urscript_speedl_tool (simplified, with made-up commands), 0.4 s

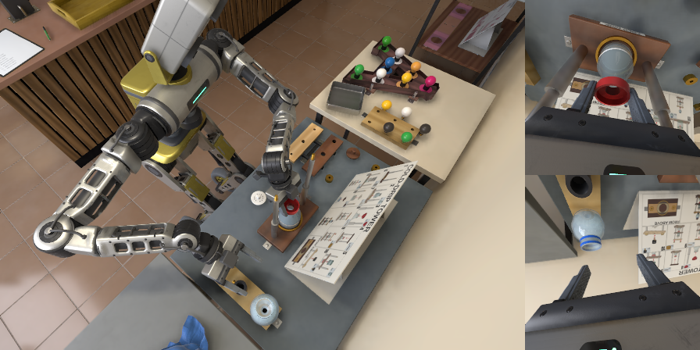R -51 801 143, 70 63 -33, 42 0 91, 83. L 73 871 373, 26 94 -22, 64 0 76, 56. Base. Camera 1729, -2 87 49, 100 2 0

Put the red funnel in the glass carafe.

right: speedl(in_tool([0.000, 0.000, 0.000, 0.00, 0.00, 0.00]), a=5)
right: rq_move(62)
left: speedl(in_tool([0.000, 0.000, 0.000, 0.00, 0.00, 0.00]), a=5)
left: rq_move(89)
set_base([0.000, 0.000, 0.000])
